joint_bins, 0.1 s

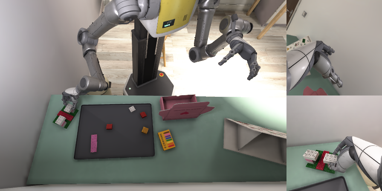R joints -36 32 15 120 -7 -100 147, 169 -691 62, 30 -42 -86, -83 -56 -2, 17, tips 15 28 134, 19 73 136, 7 49 68, -11 47 60. L joints 20 -7 2 144 -162 82 -113, 525 14 440, 47 -86 -20, -88 -46 -10, 104, tips 9 10 133, 25 -112 135, 6 -113 135, -11 -113 131. Torso joints 778. Base. Camera 677 -520 943, -38 25 -89, 47 88 5

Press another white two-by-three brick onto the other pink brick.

128 128 129 129 128 127 127 51 128 126 128 128 131 128 128 128 129 128 128 129 128 128 128 128 128 128 128 255 128 128 128 128 128 128 128 128 128 128 128 128 128 128 128 128
